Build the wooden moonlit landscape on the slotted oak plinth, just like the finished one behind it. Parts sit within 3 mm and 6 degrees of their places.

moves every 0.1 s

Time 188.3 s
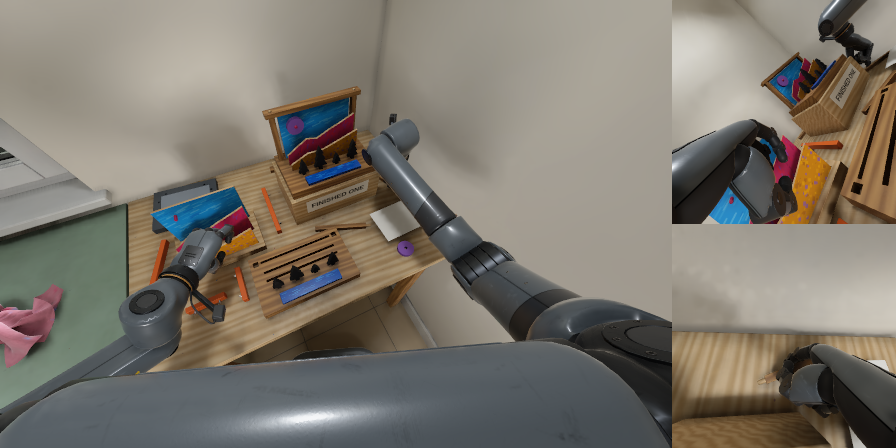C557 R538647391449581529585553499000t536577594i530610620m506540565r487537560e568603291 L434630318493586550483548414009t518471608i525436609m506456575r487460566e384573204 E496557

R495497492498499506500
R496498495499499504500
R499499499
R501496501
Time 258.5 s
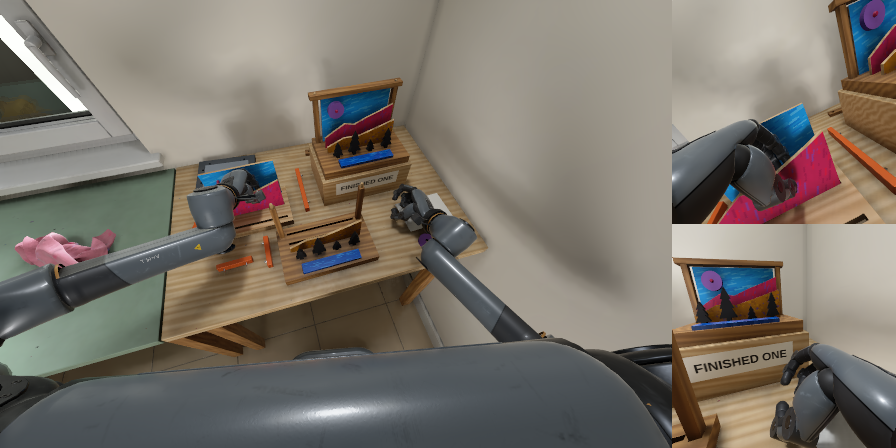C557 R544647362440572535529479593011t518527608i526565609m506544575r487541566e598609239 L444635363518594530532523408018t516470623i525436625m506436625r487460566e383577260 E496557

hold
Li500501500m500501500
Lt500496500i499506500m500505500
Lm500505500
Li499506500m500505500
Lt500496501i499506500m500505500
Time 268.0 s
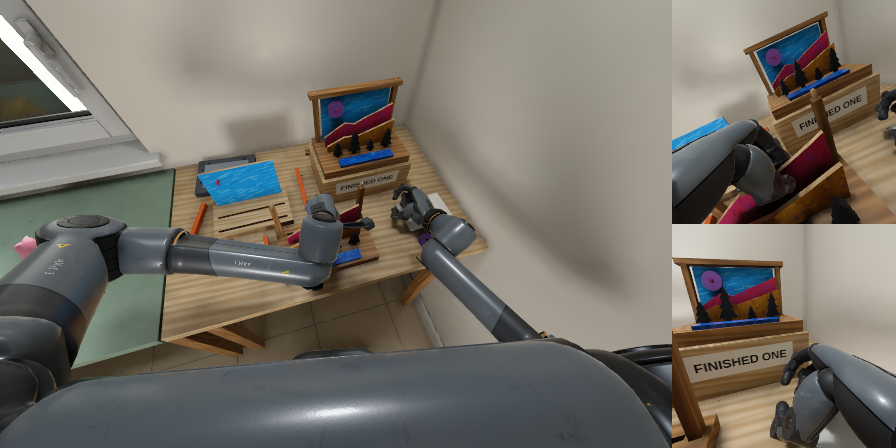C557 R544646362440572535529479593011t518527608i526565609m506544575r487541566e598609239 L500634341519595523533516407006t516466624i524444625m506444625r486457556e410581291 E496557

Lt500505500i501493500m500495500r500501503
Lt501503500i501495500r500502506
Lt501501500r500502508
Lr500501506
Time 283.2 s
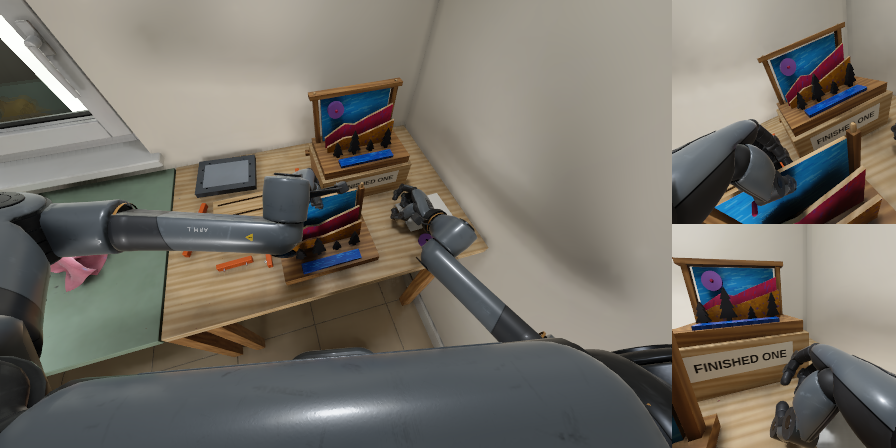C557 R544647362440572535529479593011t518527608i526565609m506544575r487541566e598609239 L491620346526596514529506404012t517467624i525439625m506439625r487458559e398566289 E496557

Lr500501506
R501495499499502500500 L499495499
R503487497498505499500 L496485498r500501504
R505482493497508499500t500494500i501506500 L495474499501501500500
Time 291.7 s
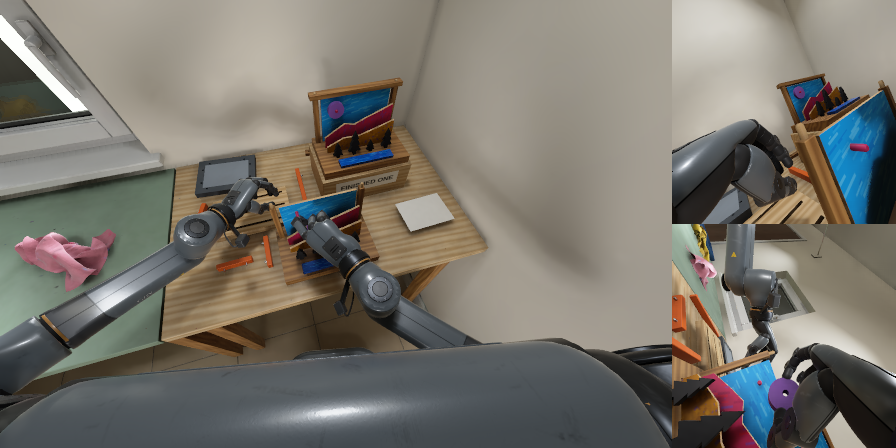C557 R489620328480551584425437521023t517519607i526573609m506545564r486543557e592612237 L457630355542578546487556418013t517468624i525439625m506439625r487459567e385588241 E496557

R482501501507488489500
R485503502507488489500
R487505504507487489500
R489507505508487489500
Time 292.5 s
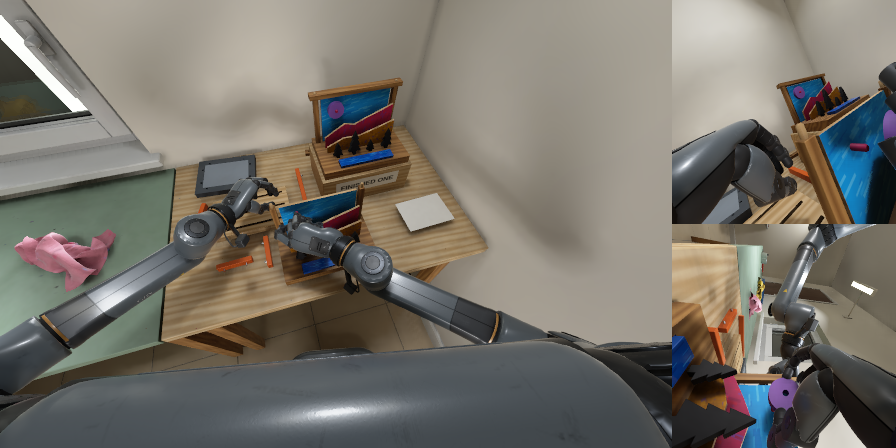C557 R478625331466540585409463481023t517519607i526573609m506545564r486543557e594610255 L457630355542578546487556418013t517468624i525439625m506439625r487459567e385588241 E496557

R499503503502496497500
R500503501501498498500
hold
hold
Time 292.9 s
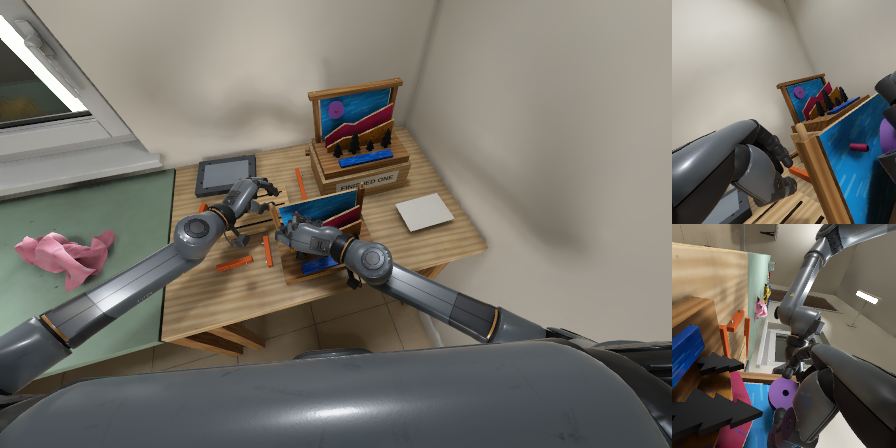C557 R478626332464539585409467476023t517519607i526573609m506545564r486543557e594610256 L457630355542578546487556418013t517468624i525439625m506439625r487459567e385588241 E496557

R500499500
hold
hold
R499500502500499501500
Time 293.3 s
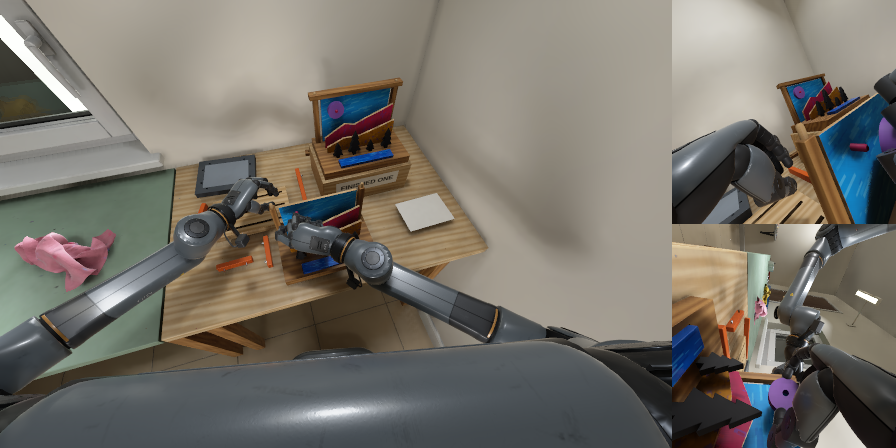C557 R478626332464539584409466476023t517519607i526573609m506545564r486543557e594610256 L457630355542578546487556418013t517468624i525439625m506439625r487459567e385589241 E496557

R498500505
R499502505500500501500
R500502506
R500502506t502503500
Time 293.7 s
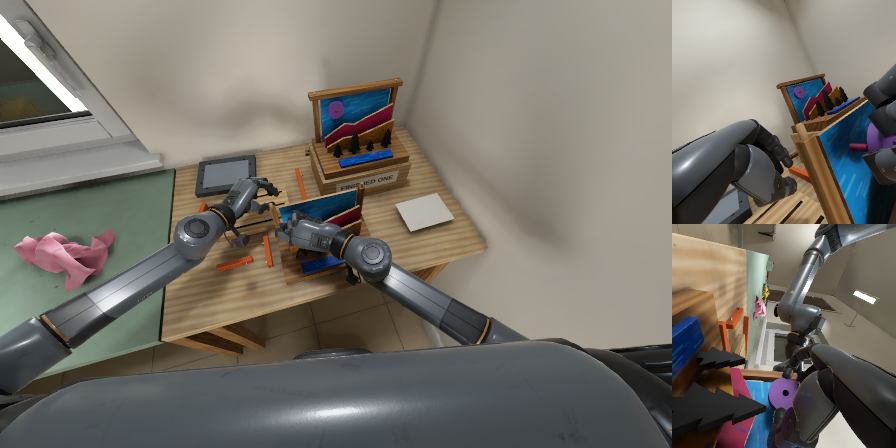C557 R477626335462539584409465476023t517519607i526573609m506545564r486543557e589614251 L457630355542578546487556418013t517468624i525439625m506439625r487459567e385589242 E496557

R499501505500500501500
R499501505
R499501505
R499500505
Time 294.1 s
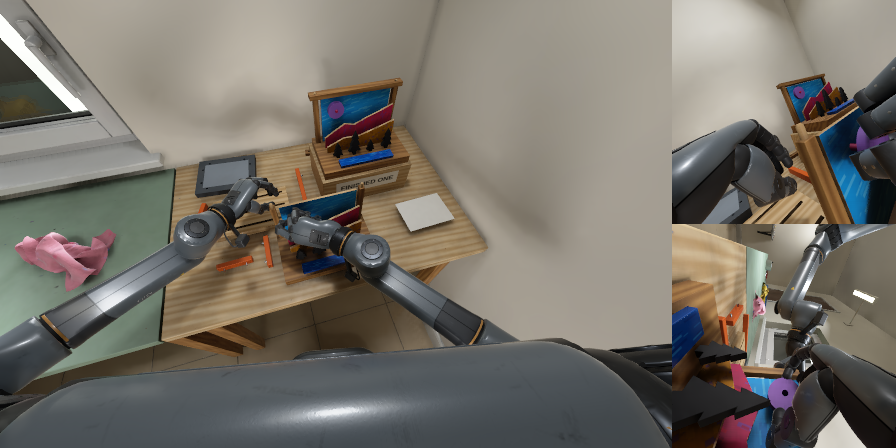C557 R477627337462538584410464476024t518519608i526573609m506545564r486543557e586615250 L457630355542578546487556418013t517468624i525439625m506439625r487459567e385588242 E496557

R499500504
R499500504
R499500503
R499500502
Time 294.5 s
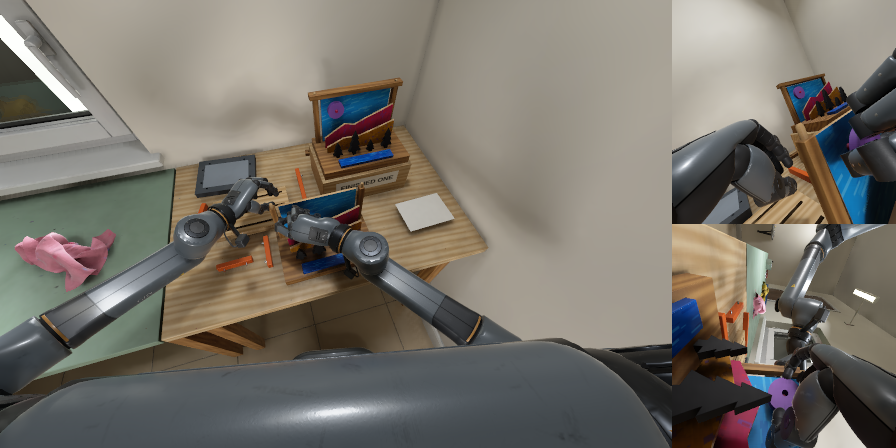C557 R476627338462539584410464476024t518519608i526573609m506545564r486543557e585615251 L457630355542578546487556418013t517468624i525439625m506439625r487459567e385588241 E496557

R500500502e493504494
R500499502e493504495
R499500501e498501500
R499500502e500500502
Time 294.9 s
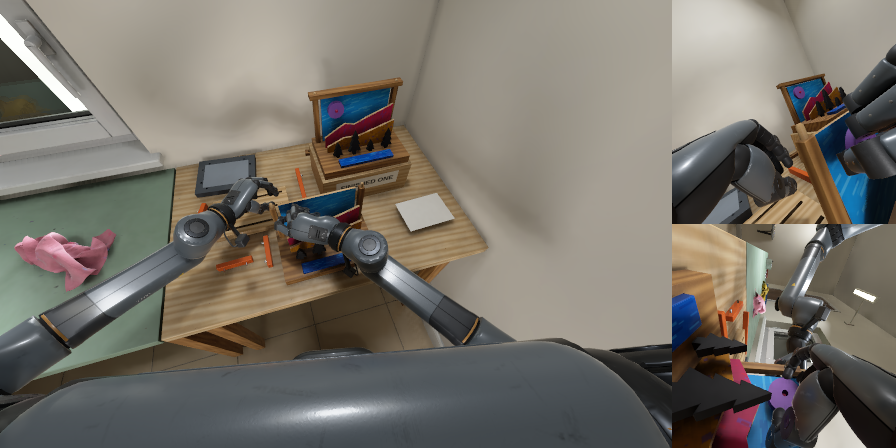C557 R476627339462538584410465476024t518519608i526573609m506545564r486543557e583616250 L457630355542578546487556418013t517468624i525439625m506439625r487459567e385588242 E496557

R500500502e499500502
R499500503e499500502
R499500504t500504499e498500504
R498500505e498500504
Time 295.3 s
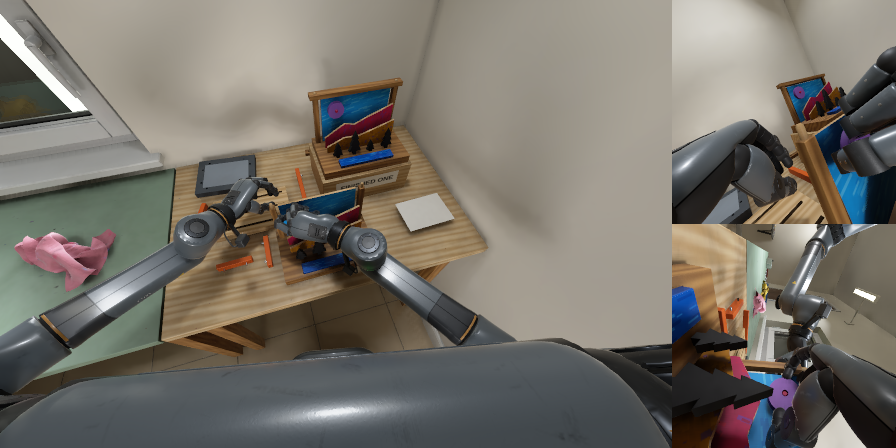C557 R476627341462539584410465476024t518519608i526573609m506545564r486543557e583616251 L457630355542578546487556418013t517468624i525439625m506439625r487459567e385588242 E496557

R498500506e498500505
R498499505e498500504
Re499500502
R500500501e500500501
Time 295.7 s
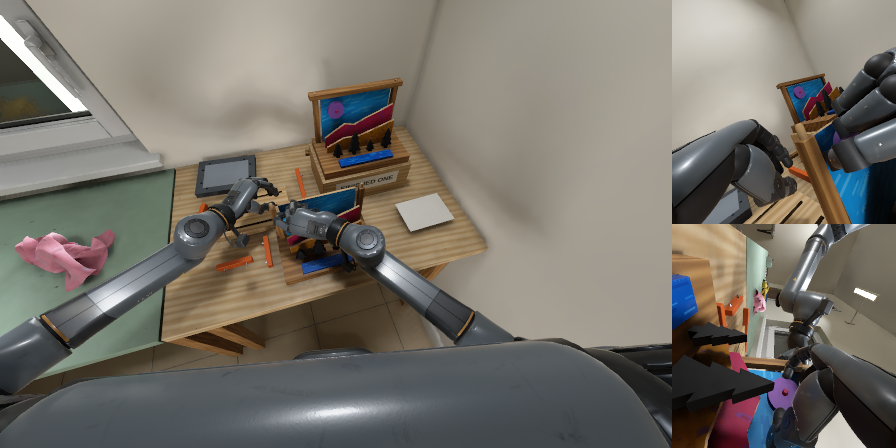C557 R475627342462539584410464476024t518519608i526573609m506545564r486543557e582617253 L457630355542578546487556418013t517468624i525439625m506439625r487459567e385589241 E496557

Rt500505499i500494498e501500501
Re501500501
Rr500500499e500500500
Rm500500499e500500500
R500500500t500506499
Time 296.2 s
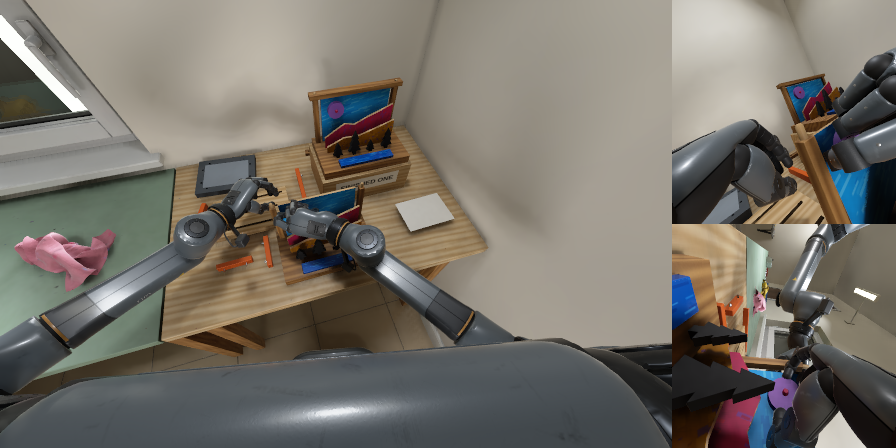C557 R475627342462538584410464476024t518519607i526573609m506545564r486543556e582617253 L457630355542578546487556418013t517468624i525439625m506439625r487459567e385588242 E496557

R500501500t500507499i499493498
R500502500
hold
hold
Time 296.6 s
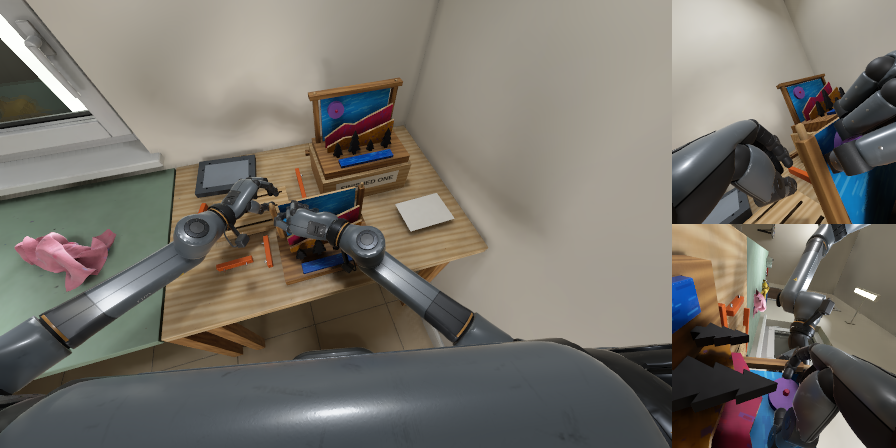C557 R475627342462538584410464476023t517519607i526573609m506545563r486543556e581617252 L457630355542578546487556418013t517468624i525439625m506439625r487459567e385588242 E496557

R500500499
R501500498
R501501497
R501501497t501504500i499496499
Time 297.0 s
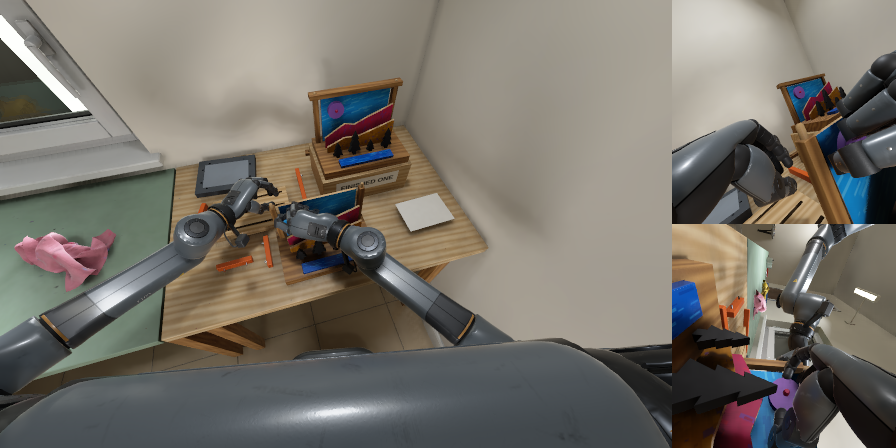C557 R476627341462538584410464476023t516519607i526573609m506545563r486543556e582617251 L457630355542578546487556418013t517468624i525439625m506439625r487459567e385588242 E496557

R501500498t501501500i500498500
Rt500499500i500501500
Rt500499500i500501500
Rt500498500i500501500
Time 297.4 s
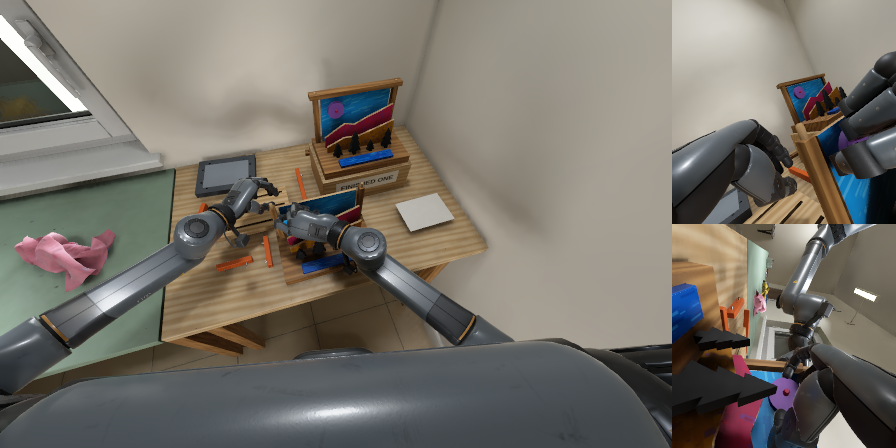C557 R476627341462539584410464476025t516518608i527575609m506545563r486543556e582617251 L457630355542578546487556418013t517468624i525439625m506439625r487459567e385588241 E496557

Rt500497500i500502500
Rt500496500i500503499
hold
Rt500499500i500502500m500499505r500499504
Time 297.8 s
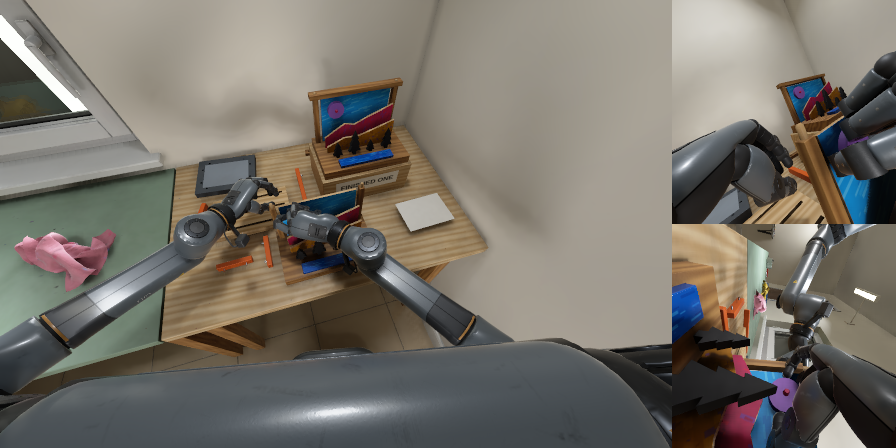C557 R476627341462539584410464476030t516514608i527578608m506545563r486542556e582617251 L457630355542578546487556418013t517468624i525439625m506439625r487459567e385588241 E496557

Rt501500500m500500506r500497506
Rm500501507r500498508
R500499498m500500506
R501497496m500500505r500500504
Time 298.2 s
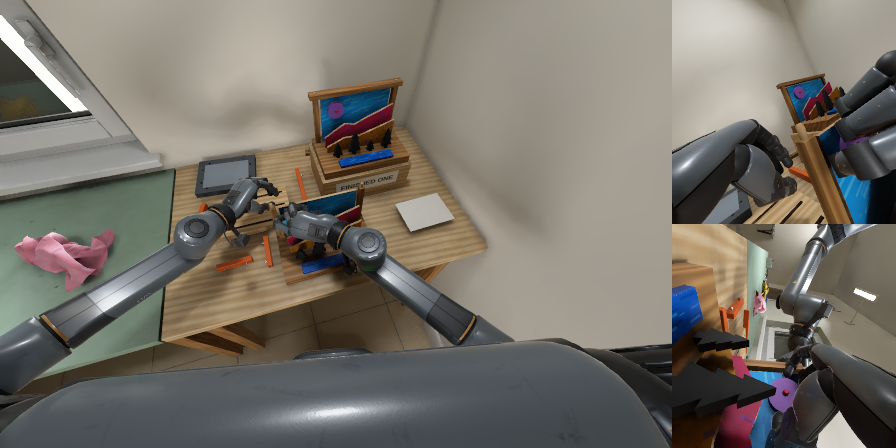C557 R476627340462539584410464476030t517515608i527578609m506544572r487540565e582617251 L457630355542578546487556418013t517468624i525439625m506439625r487459567e385588241 E496557

R503496494m500499504
R504496492r500500502
R504497491
R503496492
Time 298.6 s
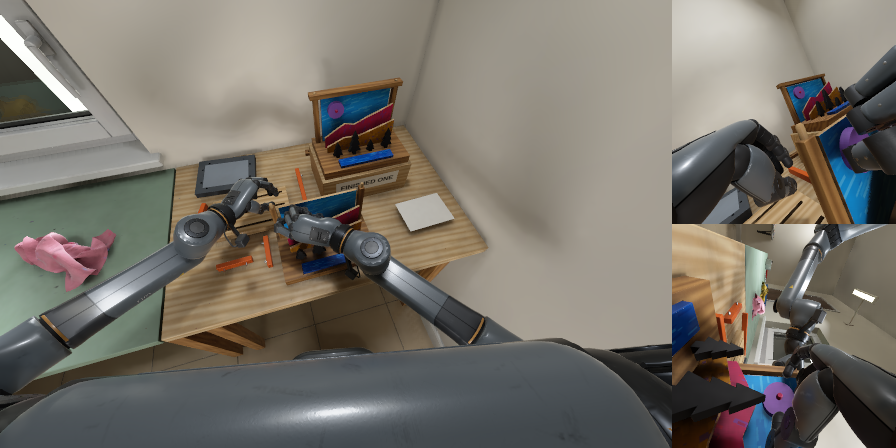C557 R477625337462538584410464476030t517515608i527578609m506544575r487540567e586615250 L457630355542578546487556418013t517468624i525439625m506439625r487459567e385588242 E496557

R502498495
hold
R500500500
hold
Li500499500
Lt514494499i501487502m500494502r500501501
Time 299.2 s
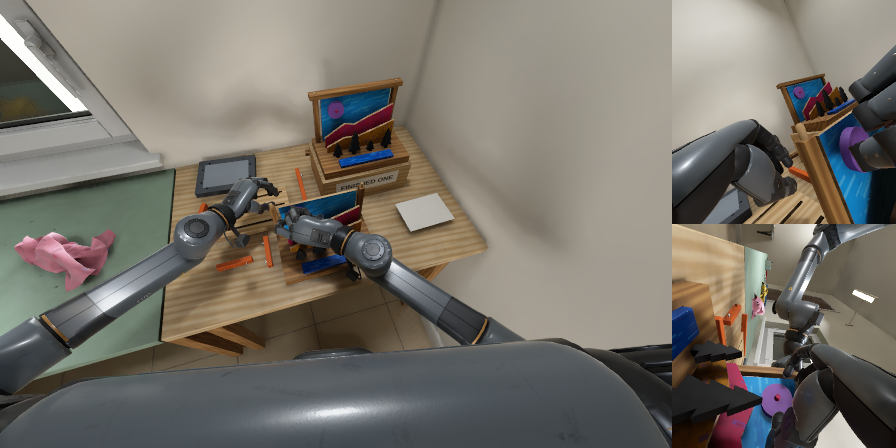C557 R478625336462539584410464476030t517515608i527578609m506544575r487540567e587615250 L457630355542578546487556418013t517468624i525438625m506438625r487459567e385588241 E496557

Lt539478491i504458498m500479505r500499518
Lt549461477i506440487m500438498r499477545
Lt536449462i507437473m500426484r494426546
Lt504447458i504461477m500437474r491401513
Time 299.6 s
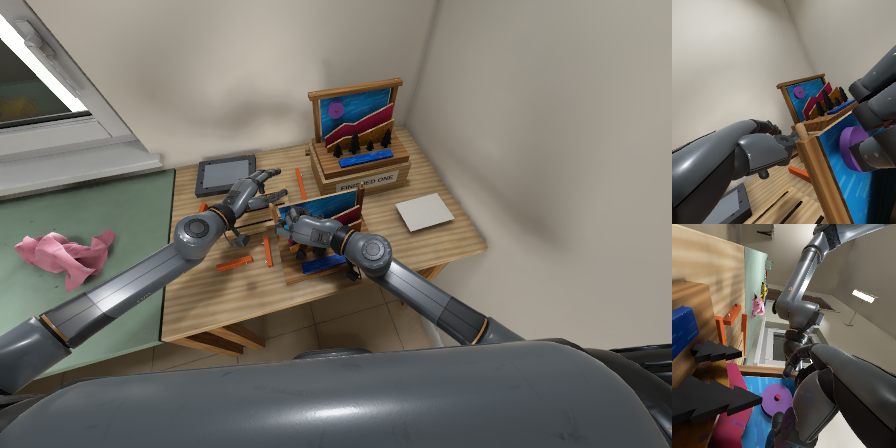C557 R478625336462539584410464476030t517515608i527578609m506544575r487540567e587615250 L457630355542578546487556418037t572424595i532370609m506371621r484416620e385588242 E496557

Lt490464471m500466477r492420486
Lt492486489i501494494m500490491r497470486
Lt495498501i500501500m500508506r500496497
Lt495508510i499511510m500552522r503528516
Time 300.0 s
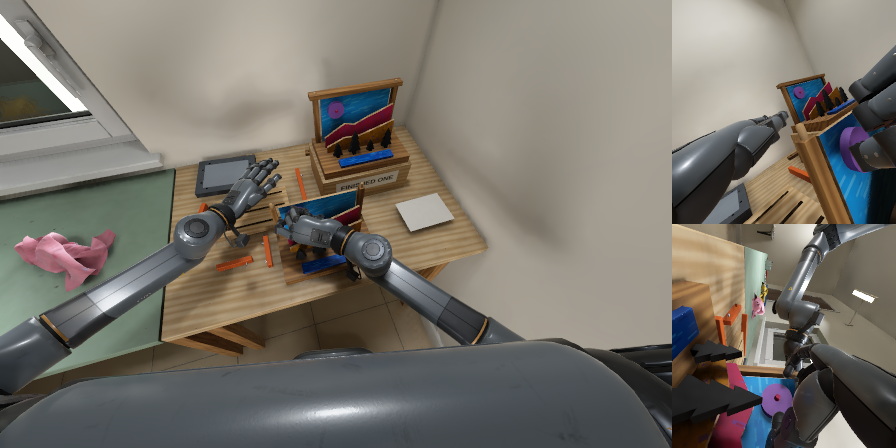C557 R478625336462538584410464476030t517515608i527578609m506544575r487540567e587615250 L457630355542578546487556418025t562401578i533362601m506357611r479364605e385588242 E496557

Lt488514515i498518515m500595500r507577508
Lt479519515i498521515m500593458r508596469
Lt479516509m500557443r505569445
Lt487510505i499511505r501525449
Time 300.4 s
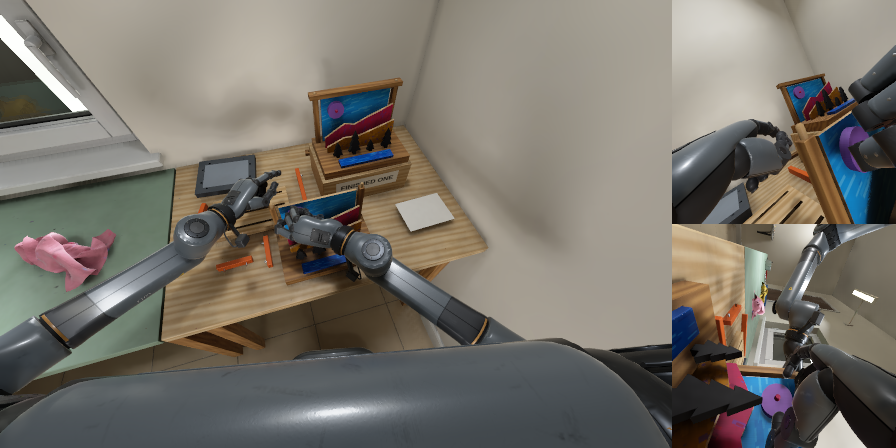C557 R478625336462538584410464476030t517515608i527578609m506544575r487540567e587615250 L457630355542578546487556418000t539419594i530384618m506460576r487463574e385588242 E496557

Lt494505501i499507503
Lt498502500m500500493r500499491
R501499500501500501500 L499500501t498501499m500499495
R504494497502498502500 L496501508498500501500t499501500
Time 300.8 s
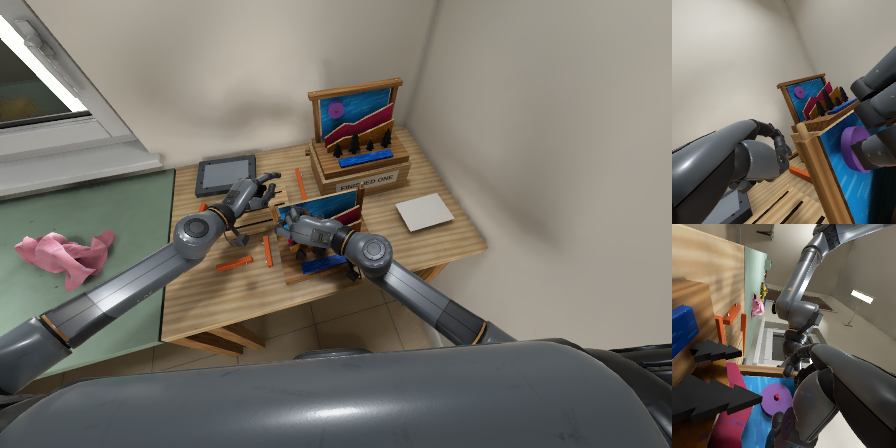C557 R478625336461537584410464475030t517515608i527578609m506544575r487540567e586615248 L457630355542578546487555418000t535422594i530390620m506460565r487462559e385589241 E496557

R508489493503495503500 L491503515496500502500
R515483491505491504500 L484506524493500505500
R522479491506489506500 L481509528490501507500
R532477493507488507500 L479508526489503510500
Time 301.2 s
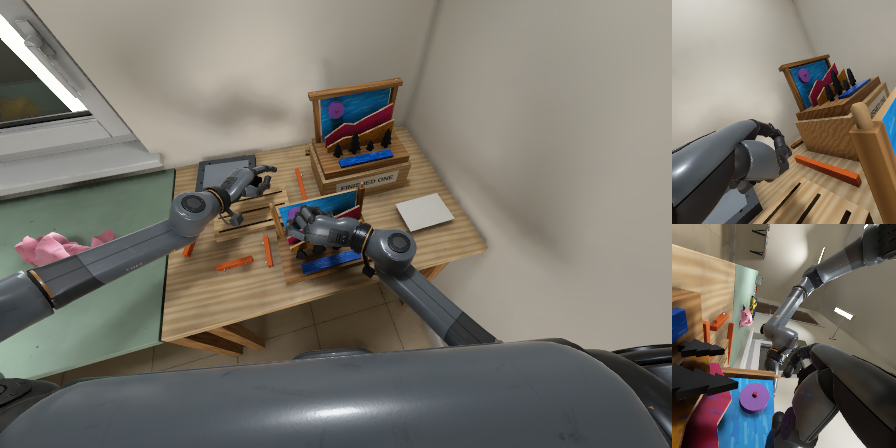C557 R485616332447528580418460460030t517515608i527578609m506544575r487540567e585616239 L450633365536586535482544412000t535423594i530390620m506459565r487462559e382577255 E496557

R540478496508487507500 L481508520489505511500
R544480500508488507500 L480504522489505511500
R545482503507489507500 L478499526490504511500
R542486505505490505500 L477493527492501510500
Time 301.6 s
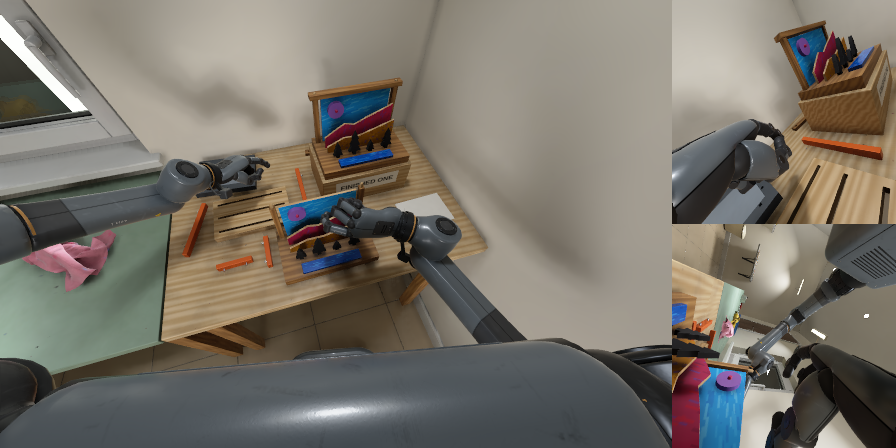C557 R503608332432514572430458442030t517515608i527578609m506544575r487540567e591613235 L441635375524595519470526408000t535423594i530390620m506459565r487462559e383558273 E496557

R536490506504492504500 L480490525494497508500
R526493505503495503500 L485489518497495506500
R517496503502497502500 L490492511499496504500
R508498502 L495496505
